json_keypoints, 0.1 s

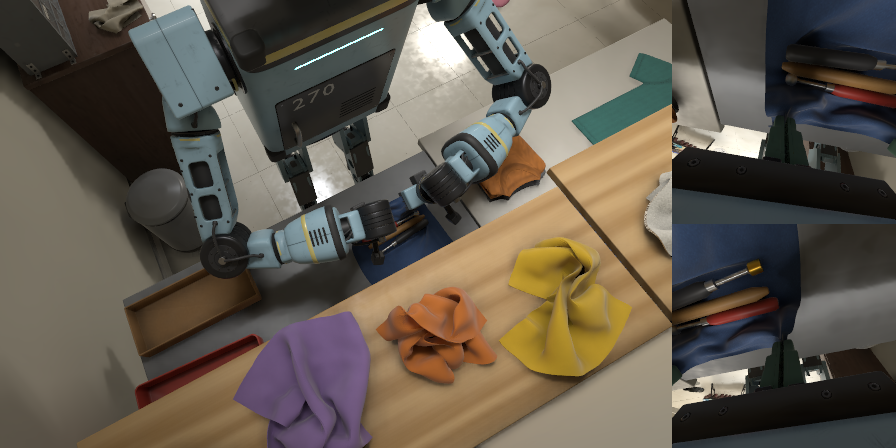R 268 -50 75, -37 0 -93, -1 -100 0, 2. L 267 111 76, -38 1 -93, -1 -100 0, 2. Base. Camera 610 -234 1045, -35 13 -93, 47 88 -6
{"right": {"points": [312.6, -50.2, 185.9, 267.9, -38.7, 74.6, 267.8, -61.1, 74.6]}, "left": {"points": [312.9, 110.3, 186.8, 267.2, 100.1, 75.7, 267.5, 122.2, 75.8]}, "base": [0.0, 0.0, 0.000]}

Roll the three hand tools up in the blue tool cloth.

{"right": {"points": [328.3, -49.9, 185.1, 277.8, -38.0, 76.3, 277.6, -61.8, 76.4]}, "left": {"points": [328.5, 110.7, 186.0, 277.0, 99.4, 77.5, 277.3, 122.9, 77.5]}, "base": [0.1, 0.0, 0.000]}
